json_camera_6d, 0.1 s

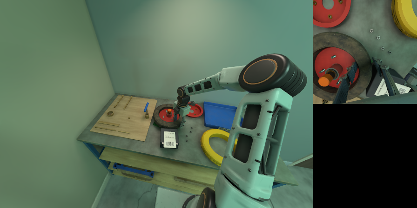R 162 138 772, 0 75 66, 54 56 -63, 58. Base. Camera 1593, 0 -76 -65
{"arm": {"position": [0.162, 0.138, 0.772], "rotation": [0.844, -0.354, 0.403, 0.537, 0.558, -0.633], "gripper": 0.058}, "base": [0.000, 0.000, 0.000]}

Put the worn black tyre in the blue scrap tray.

{"arm": {"position": [0.162, 0.138, 0.772], "rotation": [0.844, -0.355, 0.403, 0.537, 0.558, -0.633], "gripper": 0.018}, "base": [0.000, 0.000, 0.000]}
